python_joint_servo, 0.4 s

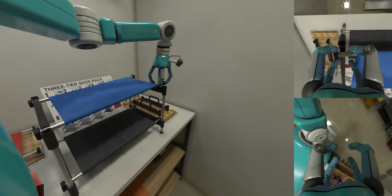R joints 145 65 -18 114 21 112 144, -81 -306 709, -1 -19 -98, -100 0 1, 40, tips 0 -27 123, 27 0 123, 0 27 123, -27 0 123. L joints 66 52 -54 68 -107 94 -110, 573 376 299, 4 9 -100, -72 -69 -9, 32, tips 0 28 120, 24 0 122, 0 -18 122, -30 0 121. Torso joints 608. Base. Head 43 23. Camera 144 63 439, 67 63 -39, 68 -73 0
right.servo_j([2.535, 1.138, -0.322, 1.996, 0.370, 1.961, 2.511])
right.gripper.move(0.040)
right.move_thumb(0.000, -0.027, 0.123)
right.move_index(0.027, 0.000, 0.123)
right.move_middle(0.000, 0.027, 0.123)
right.move_ring(-0.027, 0.000, 0.123)
left.servo_j([1.157, 0.908, -0.941, 1.182, -1.860, 1.643, -1.922])
left.gripper.move(0.032)
left.move_thumb(0.000, 0.028, 0.120)
left.move_index(0.024, 0.000, 0.122)
left.move_middle(0.000, -0.018, 0.122)
left.move_ring(-0.030, 0.000, 0.121)
torso.move(0.608)
base.move(0.000, 0.000, 0.000)
head.move(0.749, 0.401)

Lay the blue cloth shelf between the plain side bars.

left.servo_j([1.160, 0.875, -0.960, 1.118, -1.862, 1.645, -1.944])
left.gripper.move(0.017)
left.move_index(-0.023, 0.000, 0.075)
left.move_middle(0.000, 0.026, 0.073)
left.move_ring(-0.031, 0.000, 0.121)
head.move(0.746, 0.401)
